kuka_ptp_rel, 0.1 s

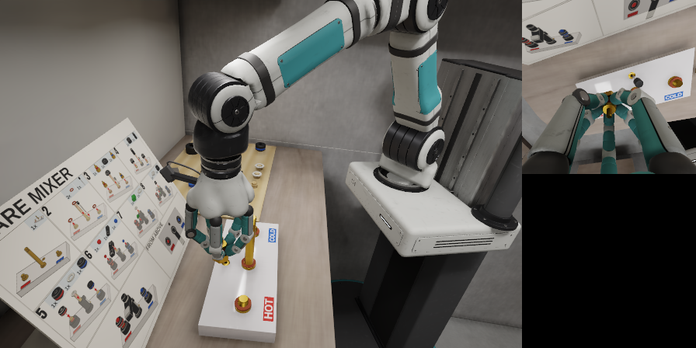R joints -26 23 93 0 64 -159, 558 247 132, 0 -1 -100, -99 -10 1, 16, tips 0 -16 146, 16 -6 146, 10 13 146, -9 12 147, -15 -5 146. Torso joints 583. Base. Camera 577 654 501, -17 -86 -48, -99 15 7

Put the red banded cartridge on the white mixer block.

PTP_REL {A1 -1.69, A2 0.32, A3 1.00, A4 0.02, A5 -1.37, A6 -1.37}
GRIP(1.6)
